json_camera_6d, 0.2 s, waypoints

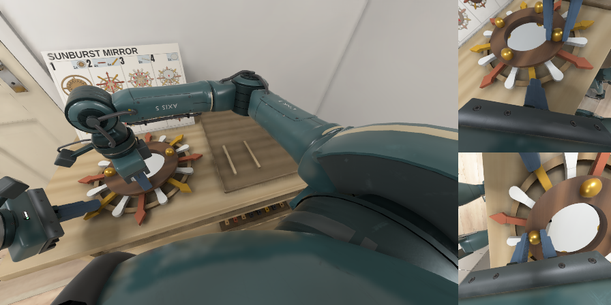R -222 75 399, 0 70 72, -65 -54 53, 24. L -327 128 366, 33 3 94, 67 70 -25, 0. Base. Head -37 46. Camera 1187, 0 -70 -72
{"right": {"position": [-0.222, 0.075, 0.399], "rotation": [-0.756, 0.466, -0.459, -0.654, -0.543, 0.526], "gripper": 0.024}, "left": {"position": [-0.327, 0.128, 0.366], "rotation": [0.664, -0.718, -0.209, 0.673, 0.695, -0.253], "gripper": 0.000}, "base": [0.000, 0.000, 0.000], "head": [-0.650, 0.799]}

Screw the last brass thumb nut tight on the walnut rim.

{"right": {"position": [-0.221, 0.075, 0.401], "rotation": [-0.979, 0.150, -0.140, -0.205, -0.700, 0.684], "gripper": 0.014}, "left": {"position": [-0.327, 0.131, 0.368], "rotation": [0.665, -0.719, -0.201, 0.672, 0.694, -0.259], "gripper": 0.000}, "base": [0.000, 0.000, 0.000], "head": [-0.650, 0.799]}
